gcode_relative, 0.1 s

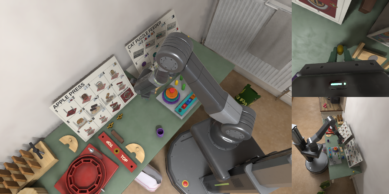R 459 256 22, 0 0 -100, 78 -63 0, 20. Base. Camera -38 448 1068, 43 -15 -89, -39 -92 -3

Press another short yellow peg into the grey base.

G91 G1 X0.0 Y0.0 Z0.0 A0.0 B0.0 C0.0 S0.0
